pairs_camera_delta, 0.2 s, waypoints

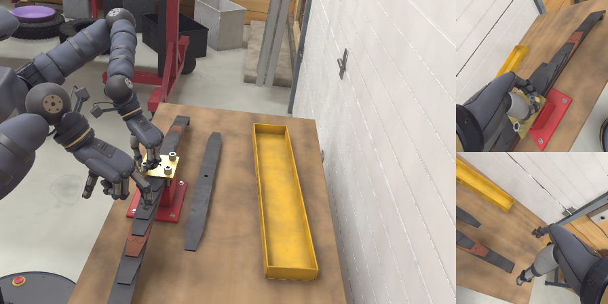R -216 88 901, -9 84 53, 99 12 -4, 96, tips 15 -12 123, 23 106 124, 6 106 125, -10 40 66, -21 39 60. L -233 36 1301, -9 84 53, -84 -35 42, 11, tips 15 -33 124, 24 -58 125, 7 -60 126, -10 -41 57, -22 -41 52. Base. Camera 892, 8 -84 -53

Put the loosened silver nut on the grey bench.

R: position x=+0 y=-1 z=+1 rotation rx=+0.0 ry=+0.0 rz=-0.1 thumb thumb_x=+0 thumb_y=+0 thumb_z=+0 index index_x=+0 index_y=+0 index_z=+0 middle middle_x=+0 middle_y=+0 middle_z=+0 ring ring_x=+0 ring_y=-1 ring_z=+1 little little_x=+1 little_y=+0 little_z=+0 | L: position x=-2 y=+0 z=+0 rotation rx=+2.6 ry=-20.9 rz=-13.5 grip=-11 thumb thumb_x=+2 thumb_y=-17 thumb_z=-6 index index_x=-2 index_y=+9 index_z=-3 middle middle_x=-1 middle_y=+13 middle_z=-6 ring ring_x=+1 ring_y=+1 ring_z=+0 little little_x=+0 little_y=+0 little_z=+0 | base forward=+0 left=+0 turn_left=+0.0
